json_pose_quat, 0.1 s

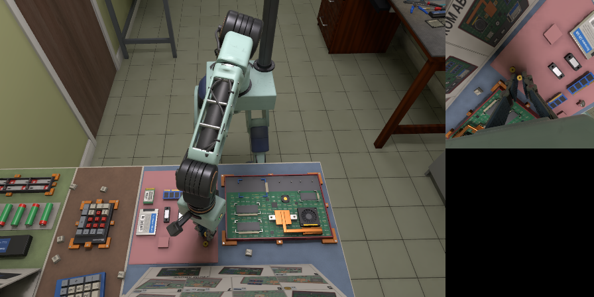R 627 -97 878, 0 0 -100, -50 -86 0, 13. Base. Camera 922 -45 1648, -60 0 -80, 2 100 -2
{"arm": {"position": [0.627, -0.097, 0.878], "rotation": [0.001, 0.965, -0.261, 0.003], "gripper": 0.013}, "base": [0.000, 0.000, 0.000]}

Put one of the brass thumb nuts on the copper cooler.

{"arm": {"position": [0.627, -0.097, 0.881], "gripper": 0.007}}
